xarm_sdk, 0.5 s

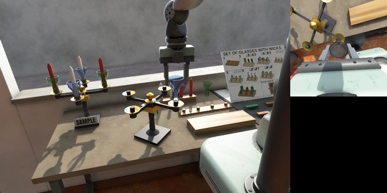R 312 209 269, 2 1 -100, -17 -98 -1, 54. Base. Camera -282 416 488, 91 -14 -40, -18 -98 -7
arm.set_servo_cartesian([312.4, 209.4, 269.2, -179.4, -0.8, -10.1])
arm.set_gripper_position(421)
base.move(0.0, 0.0, 0.0)

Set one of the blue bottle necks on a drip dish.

arm.set_servo_cartesian([311.4, 208.8, 256.0, -179.0, -1.4, -10.1])
arm.set_gripper_position(396)
base.move(0.0, -0.2, 0.0)
